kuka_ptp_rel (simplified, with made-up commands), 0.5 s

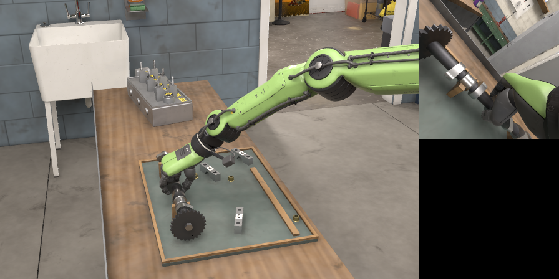R joints -56 74 36 13 103, 80 -849 907, -18 -25 -95, 69 -72 5, 9, tips 16 31 124, 15 66 124, 6 43 68, -10 40 60. Torso joints 781. Base. Camera 962 -219 1562, -77 -46 -43, -51 86 -1

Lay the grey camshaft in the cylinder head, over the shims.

PTP_REL {A1 0.21, A2 -0.05, A3 -0.05, A4 -0.22, A5 -0.32}
GRIP(0.0)
SET_middle({middle_x 0.1, middle_y 0.0, middle_z -3.0})
SET_ring({ring_x 0.0, ring_y 1.1, ring_z -2.4})
SET_torso({t1 22.3})
